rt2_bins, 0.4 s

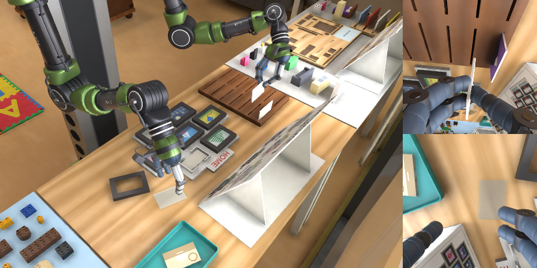R 551 -233 123, 12 -3 -99, -94 33 -12, 62, tips 0 -40 145, 12 40 147, -12 39 147. L 521 306 123, -3 -57 -82, 100 -4 -1, 0, tips 0 6 144, 12 -6 146, -12 -7 146. Base. Camera 924 -625 839, -41 57 -71, 79 61 4

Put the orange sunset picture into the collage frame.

0 106 199 132 108 91 169 130 128 128 128 128 128 128 128 128 128 123 91 125 109 170 133 255 128 128 129 128 128 128 128 128 127 128 128 128
